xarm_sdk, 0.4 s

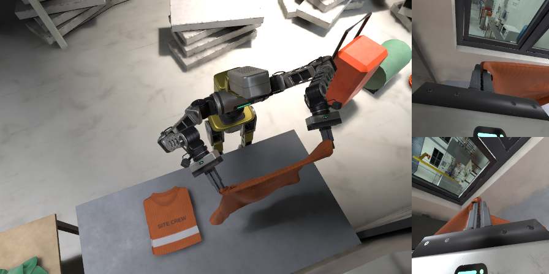R 557 -315 1522, 92 20 -35, -4 -82 -58, 4. L 557 119 1523, 93 -14 -34, -15 -99 0, 3. Base. Camera 800 -421 2430, -44 13 -89, 35 94 -4
right.set_servo_cartesian([556.7, -314.9, 1521.9, -121.0, -47.8, -53.9])
right.set_gripper_position(32)
left.set_servo_cartesian([556.8, 119.1, 1522.7, 179.6, -70.2, -8.1])
left.set_gripper_position(20)
base.move(0.0, 0.0, 0.0)

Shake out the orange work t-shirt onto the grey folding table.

right.set_servo_cartesian([541.5, -297.2, 1515.3, -120.9, -47.9, -54.0])
right.set_gripper_position(0)
left.set_servo_cartesian([541.0, 137.6, 1515.8, 179.5, -69.7, -7.5])
left.set_gripper_position(0)
